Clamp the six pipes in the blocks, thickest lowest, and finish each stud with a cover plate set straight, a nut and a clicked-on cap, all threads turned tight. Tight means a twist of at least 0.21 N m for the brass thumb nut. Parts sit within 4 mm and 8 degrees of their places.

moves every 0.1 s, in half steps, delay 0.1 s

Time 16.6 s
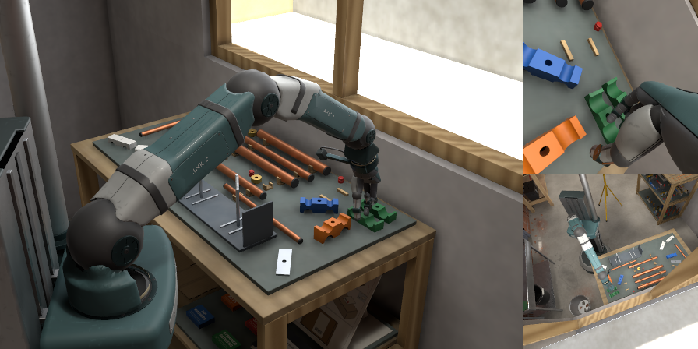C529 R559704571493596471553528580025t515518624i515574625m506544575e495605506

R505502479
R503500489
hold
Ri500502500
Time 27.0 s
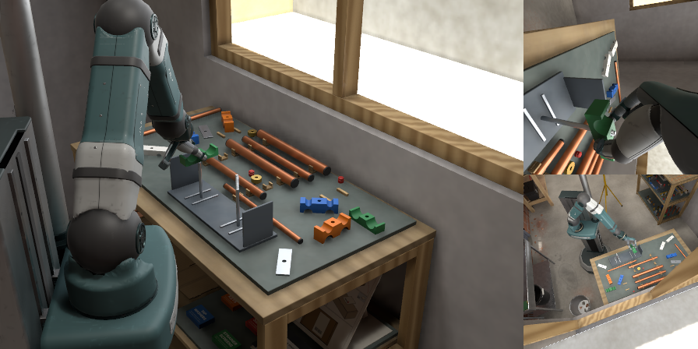C529 R459681605554574540441499581013t515528624i516567625m506545563e445573504

R500510500m500500499
R500510500
R500510500
R500510500
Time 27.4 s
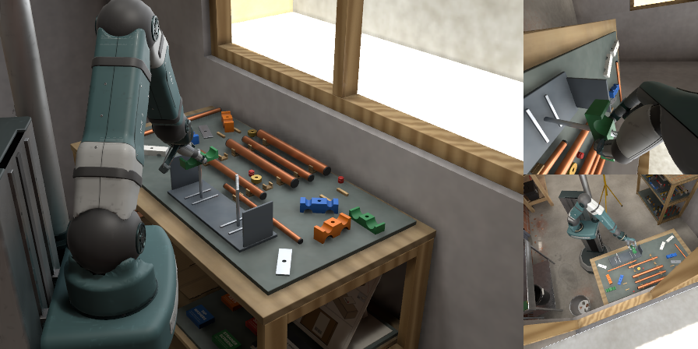C529 R459683605554574541441499581013t515528624i515567625m506545562e445574506

R500510500
R500510500
R500510500
R500510500
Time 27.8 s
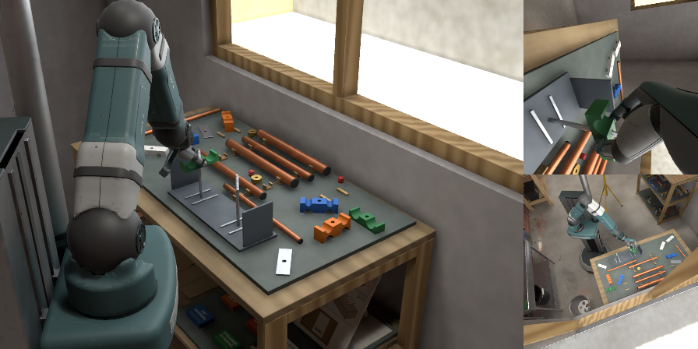C529 R459685605554574541441499581013t515528624i515567625m506545562e445575507

R500510500
R500510500
R500510500
R500510500
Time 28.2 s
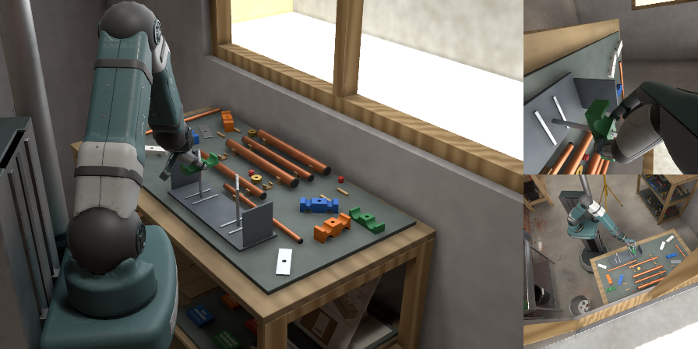C529 R459688605554574541441499581013t515528624i515567625m506545562e445576508

R500510500
R500510500
R499508498
hold
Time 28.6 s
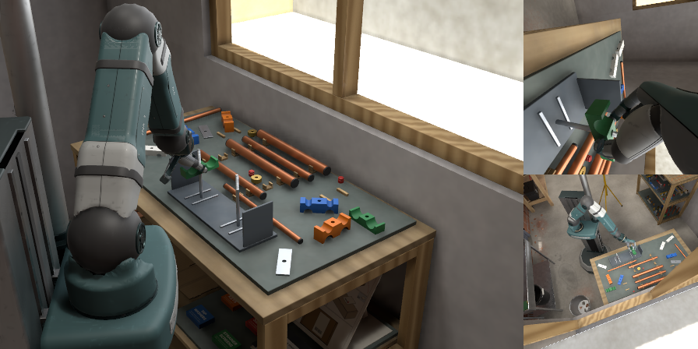C529 R459690605554574541441499581013t515528624i515567625m506545562e445578510

hold
R500500500
hold
R500510500
R500528500
R500544500
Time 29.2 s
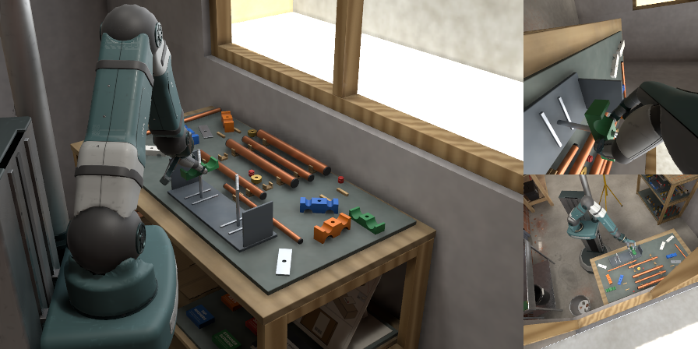C529 R459691605554574541441499581013t514528624i515567625m506545562e445578510

R500550500
R499552498
R499554498
R499548498
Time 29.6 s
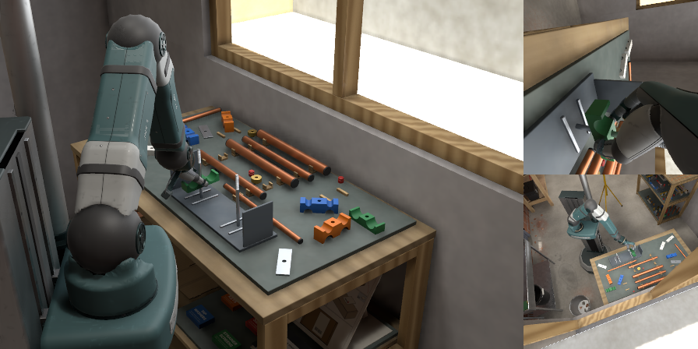C529 R459701605554574541441499581013t514528624i515567625m506545562e446584516

R500536500
R499520498
R500508500
hold
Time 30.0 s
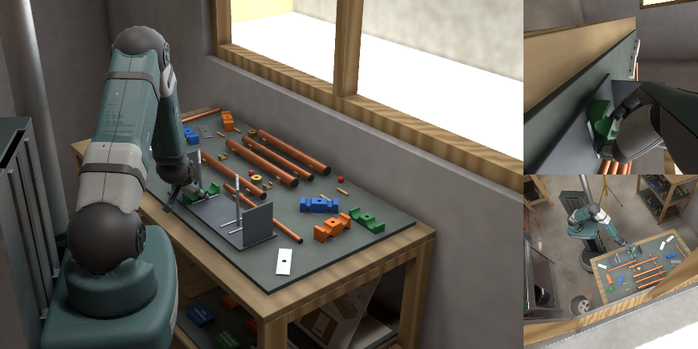C529 R459709605554574541441499581013t514528624i515567625m506545562e446590521

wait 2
Rt501508498i501491498
Rt501500500i500499500
Rt500498500i500502500
Rt500496500i500504500
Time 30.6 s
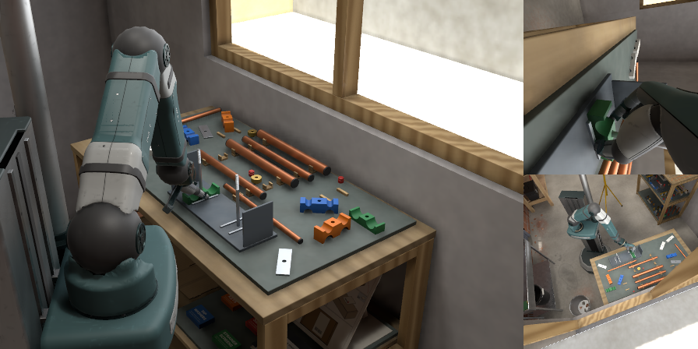C529 R459709605554574541441499581014t514527624i515567625m506545562e446590521

Rt500493500i500507500m500499503
Rt501492500i501508500m500499507
Ri500505500m500499509
Rt501498500i500501500m500499507
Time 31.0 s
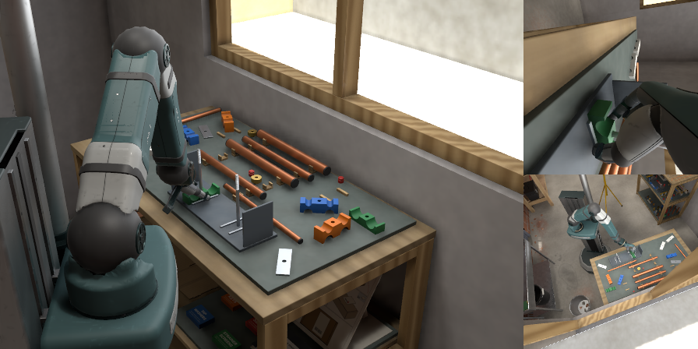C529 R459709605554574541441499581023t514520624i515574625m506544565e446590521

R492488493500498500500m500500505
R479472482500496500500
R466450470500494500500m500501502
R457430461500492500500
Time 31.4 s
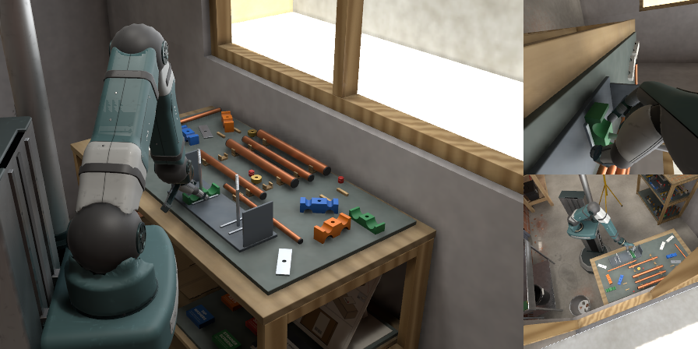C529 R457707603554574541440499580026t515518624i515575625m506543573e445588519

R473420458498500505500
R509420461498512513500
R545434470496522518500
R569452482496530518500
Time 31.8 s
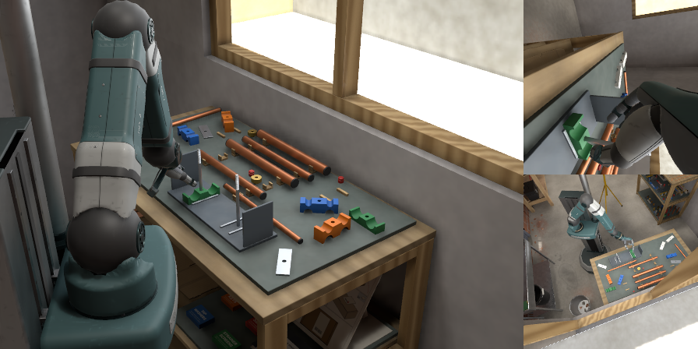C529 R453691595551576541441497580026t515518624i515575625m506544574e443574506

R582466489497532520500
R586470491497534520500
R587470490496532518500
R587470490498532517500
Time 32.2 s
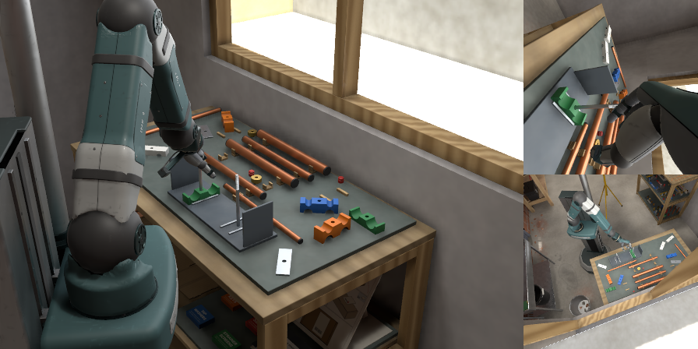C529 R468683591547584528461492592026t515518624i515575625m506544574e448569499

R587470490499534519500
R587472490500534518500
R589476489500534518500
R588482487500532518500
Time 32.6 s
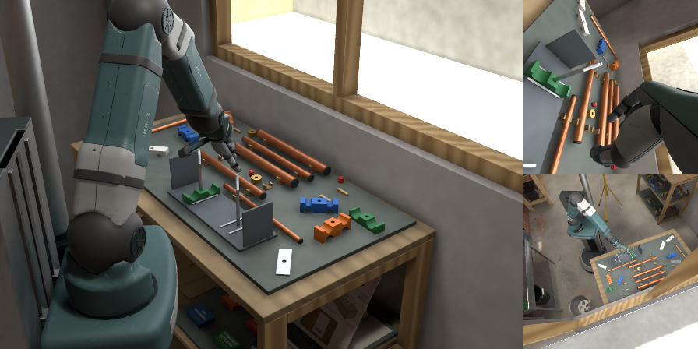C529 R485677589540590516485489598026t515518624i515575625m506544574e453567494

R587488488500532518500
R587496488502532517500
R587506488502532517500
R586514487502534517500
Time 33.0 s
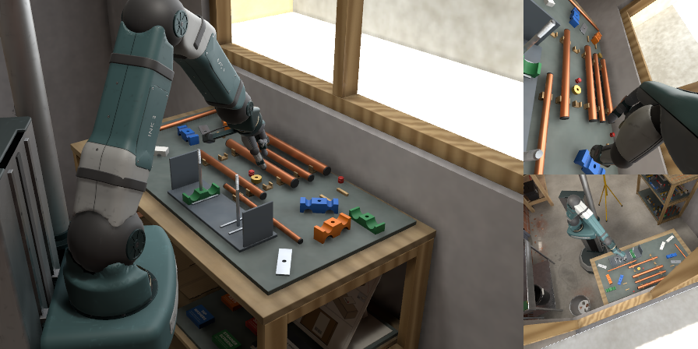C529 R502675586531595508511488599026t515518624i515575625m506544574e459568494

R586520487504534516500
R586528487504532516500
R587536486504534516500
R587540486505534518500
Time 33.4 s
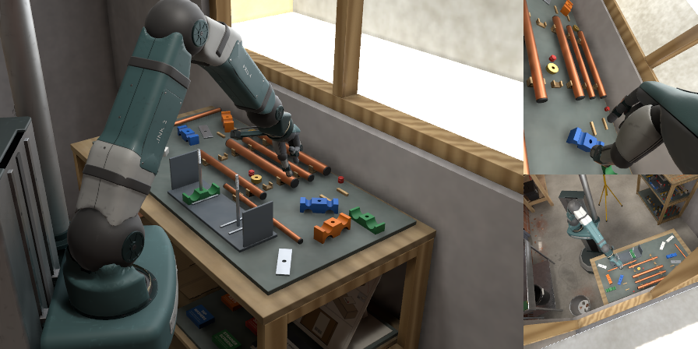C529 R520679584519598504536489593026t515518624i515575625m506544574e467573496

R587544486507534517500
R587544486506532515500
R586544484506532515500
R588544483506534515500
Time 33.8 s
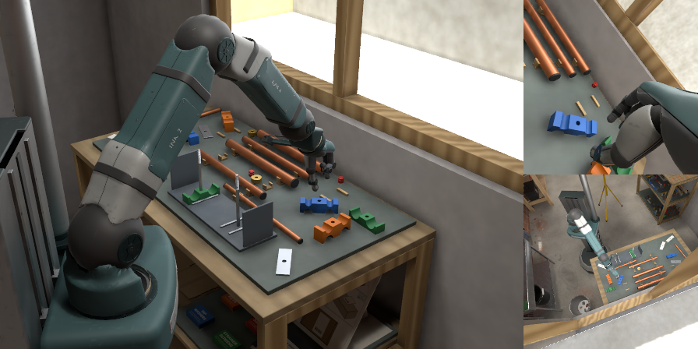C529 R537688581507600504558492581026t515518624i515575625m506544574e478581500

R589546485507534517500
R589546485506532515500
R579542483507530512500
R562532485507524510500
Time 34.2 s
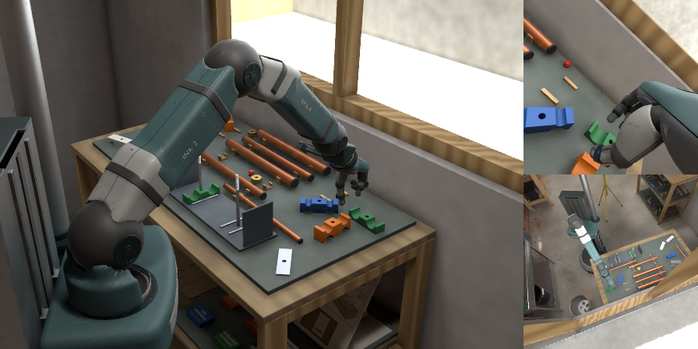C529 R555698578496600508577498564026t515518624i515575625m506544574e489592503

R540520490505514504500
R518508495501506502500
R505500497
hold
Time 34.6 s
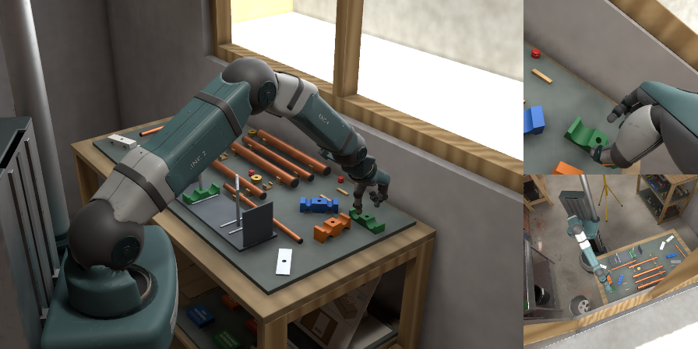C529 R564703577492599512584500554026t515518624i515575625m506544574e494599503

hold
hold
R500514500496494497500
R501528502495490496500t501505500i501495500
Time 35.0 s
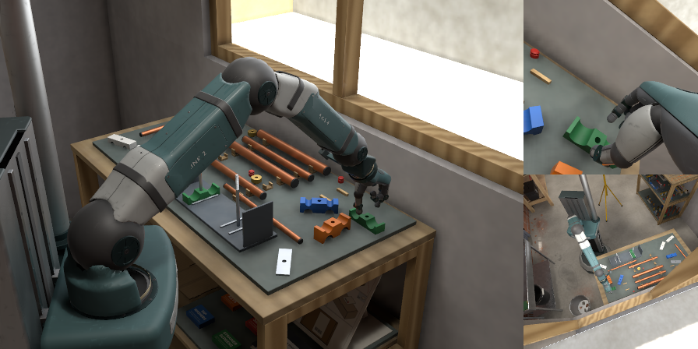C529 R564703576493599511584500555026t515518624i515575625m506544574e494599503

R501536502496494497500t500500501i500500501
R500534500t501506500i501494500m500500499
R499524498t500499500i500501500m500500501
hold
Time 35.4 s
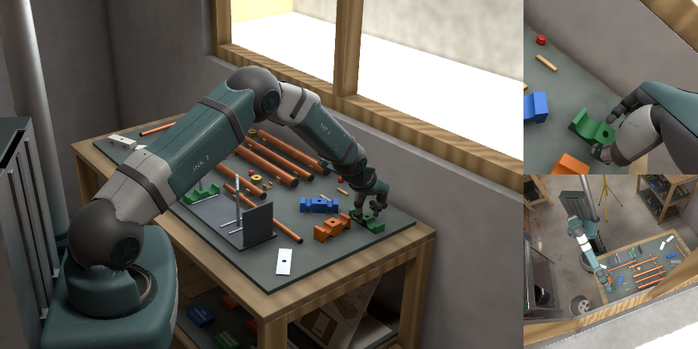C529 R564710576494599509582500558021t515521624i516572625m506544573e495603505

Rm500500501
hold
Rt500504500i500496500
hold
Rt500504500i500496500
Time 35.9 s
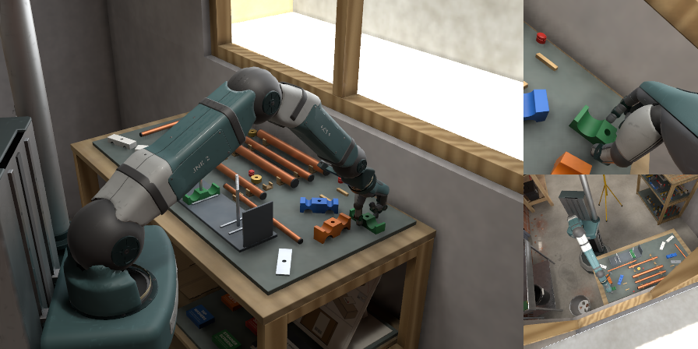C529 R564711577494599509582500558023t515520624i515573625m506544575e496604505

Rt500504500i500496500
Ri500496500
Rt500503500i500496500
Rt500499500i499500500
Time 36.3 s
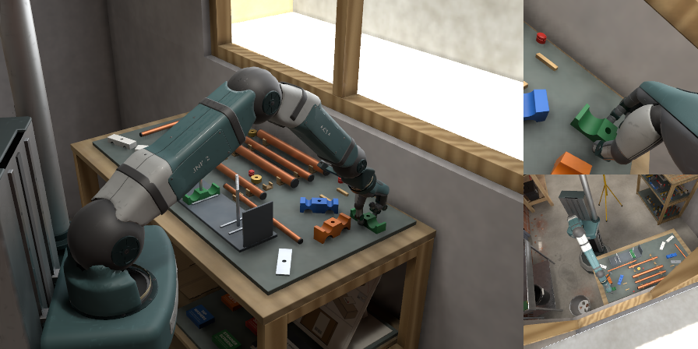C529 R564711577494599509582500558016t515525624i516568625m506544574e496604505

Rt500503499i500496499m500500499
Rt500508498i501492498m500500497
Rt500510498i501490498
R500498500i501491498m500500497
R500486500t501510498i501491498m500500497
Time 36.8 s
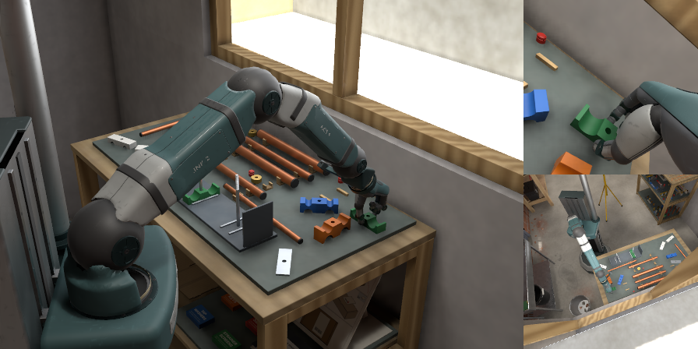C529 R564711577494599509582500558014t515526624i515567625m506544572e496604505

R500472496m500500497
R503458476500502500500m500500497
R508452451500506500500m500500497
R511452426500510500500
